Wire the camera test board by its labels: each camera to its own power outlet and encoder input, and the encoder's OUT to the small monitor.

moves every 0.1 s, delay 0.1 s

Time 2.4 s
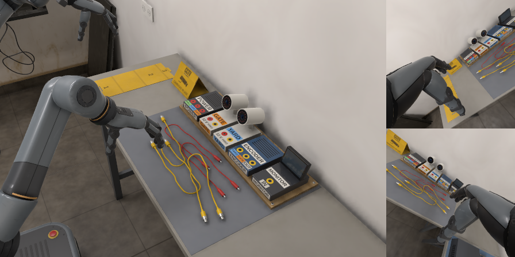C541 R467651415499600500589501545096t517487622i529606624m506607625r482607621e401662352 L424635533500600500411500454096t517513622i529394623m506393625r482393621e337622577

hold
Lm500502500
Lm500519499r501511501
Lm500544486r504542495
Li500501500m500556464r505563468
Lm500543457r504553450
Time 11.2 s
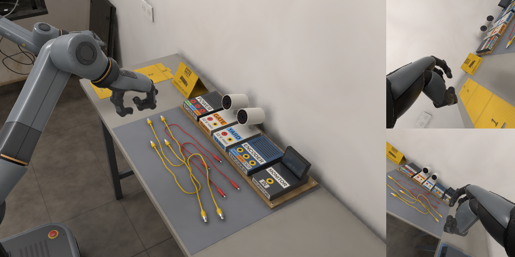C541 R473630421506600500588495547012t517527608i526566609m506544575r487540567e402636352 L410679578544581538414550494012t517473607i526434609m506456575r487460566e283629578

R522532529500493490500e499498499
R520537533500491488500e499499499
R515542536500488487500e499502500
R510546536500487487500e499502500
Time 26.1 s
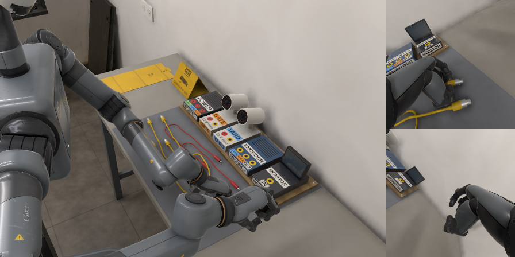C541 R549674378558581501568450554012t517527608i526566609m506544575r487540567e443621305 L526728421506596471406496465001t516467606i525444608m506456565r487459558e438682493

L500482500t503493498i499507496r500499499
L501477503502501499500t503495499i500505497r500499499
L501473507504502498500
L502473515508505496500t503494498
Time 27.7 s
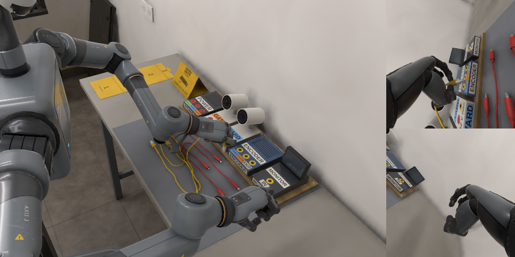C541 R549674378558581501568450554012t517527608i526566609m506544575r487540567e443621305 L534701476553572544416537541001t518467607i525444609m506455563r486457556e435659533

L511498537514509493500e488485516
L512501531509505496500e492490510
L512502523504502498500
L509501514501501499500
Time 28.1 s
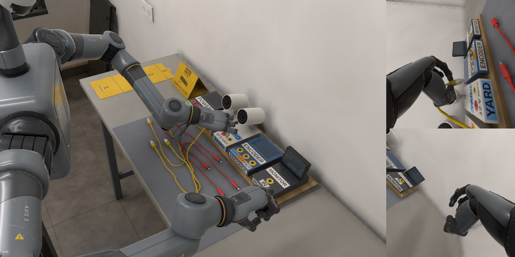C541 R548674378558581501568450554012t517527608i526566609m506544575r487540567e443621305 L538700489564559550424535555001t518467607i525444609m506455563r486457556e430652540

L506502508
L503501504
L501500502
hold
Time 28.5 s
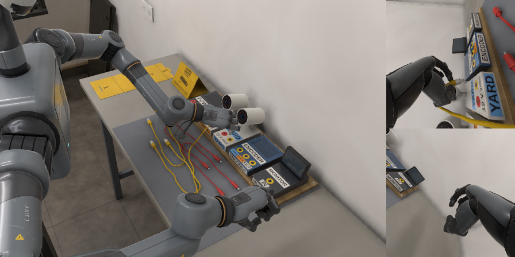C541 R549674378558581501568450554012t517527608i526566609m506544575r487540567e443621305 L541700494565558550425535556001t518467607i525444609m506455563r486457556e429651541

hold
hold
L499505500504500499500
L499511500508500498500
L498516501511499498500
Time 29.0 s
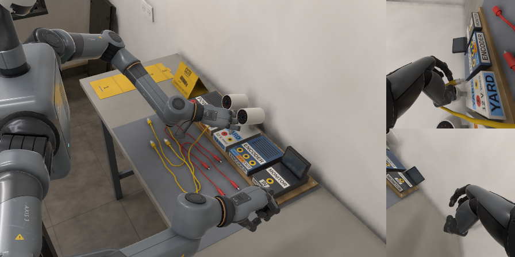C541 R549674378558581501568450554012t517527608i526566609m506544575r487540567e443621305 L541701494565556551425534557001t518467607i525444609m506455563r486457556e430652541

L499516501511499498500
L500513501507500499500
L501508502503500499500
L502504502501500500500
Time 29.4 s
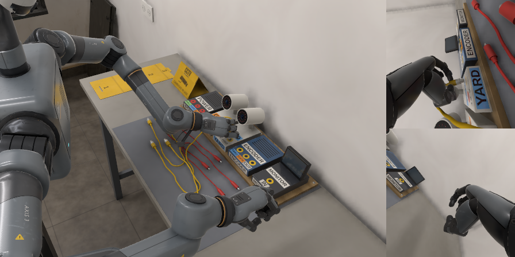C541 R549674378558581501568450554012t517527608i526566609m506544575r487540567e443621305 L541707495566547559426527561001t518467607i525444609m506455563r486457556e431656538

L503503502
L503502501
L502501501
L500501500
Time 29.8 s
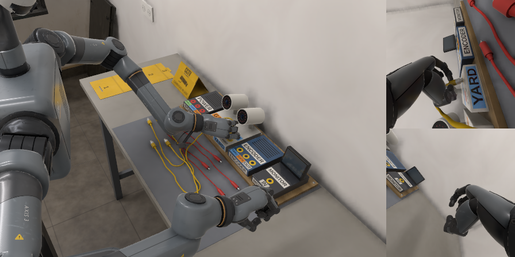C541 R548674378558581501568450554012t517527608i526566609m506544575r487540567e443621305 L542708495566547559426527561001t518467607i525444609m506455563r486457556e432656537

L499501498
L497501497
L496502497t502492497i499509495e501499500
L496502496t502490496i499511494
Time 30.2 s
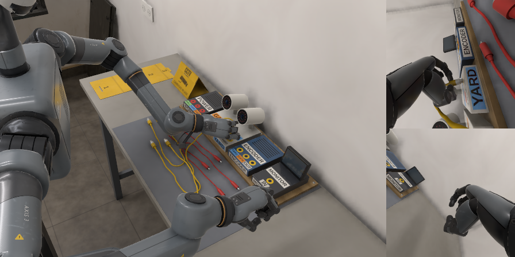C541 R548674378558581501568450554012t517527608i526566609m506544575r487540567e443621305 L542708495566547559426527561001t517467607i525444609m506455563r486457556e432656537

L496502496t503489495i499512492
L496502496t503487494i499513491
L497502497t504486493i499514490
Lt504485493i499515490
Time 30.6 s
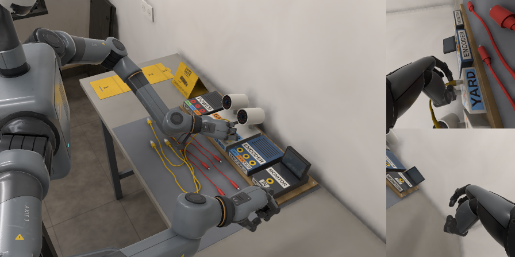C541 R549674378558581501568450554012t517527608i526566609m506544575r487540567e443621305 L540708494566547559426527561001t517467607i525444609m506455563r486457556e432656537

L498501499
L499501499
hold
hold
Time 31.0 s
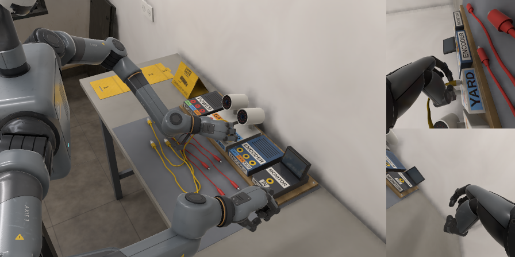C541 R549674378558581501568450554012t517527608i526566609m506544575r487540567e443621305 L540709493566547559426527561001t517467607i525444610m506455563r486457556e432657537

hold
hold
hold
L499501500t505482491i499517487
L499502501t506477487i499522483
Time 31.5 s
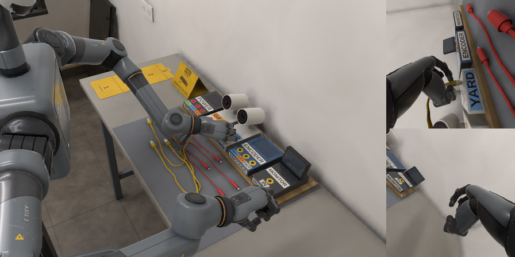C541 R548674378558581501568450554012t517527608i526566609m506544575r487540567e443621305 L540709493566547559426527561001t516467607i525444610m506455563r486457556e432657537

L499504501t506476486i498522482
L499506502t506475486i498524481
L499507503
L498509503
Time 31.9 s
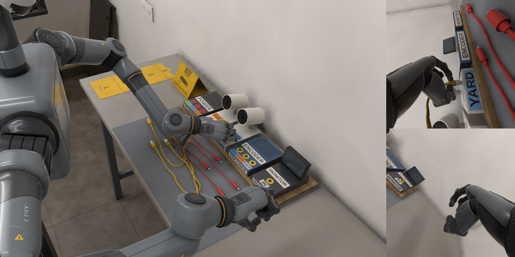C541 R548674378558581501568450554012t517527608i526566609m506544575r487540567e443621305 L540709493566546559426527561001t516466607i525444610m506455563r486457556e431657537

L498510503
L498511504
L498510504
L498510505
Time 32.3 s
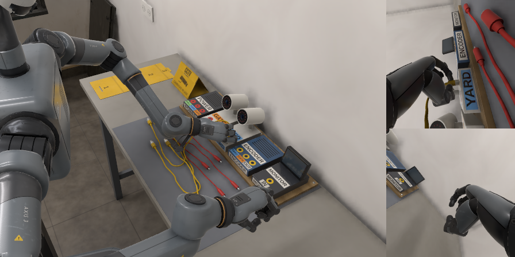C541 R548674378558581501568450554012t517527608i526566609m506544575r487540567e443621305 L540710494566546559426528561000t515465607i525443611m506455563r486457556e431658537

hold
R501500502 L497510506
hold
Lt507478486
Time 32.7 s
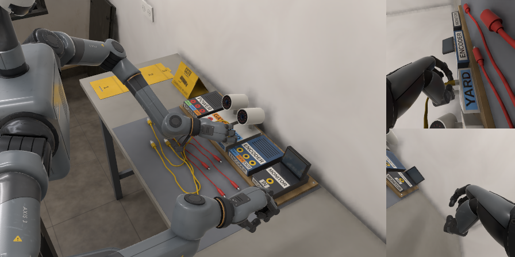C541 R548674377558581501568450554012t517527608i526566609m506544575r487540567e443621305 L540711494566546559426528561000t515464607i525443611m506455563r486457556e431658537

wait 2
L498506504
L499503503
L499501502
L499500501t505483490i498520486
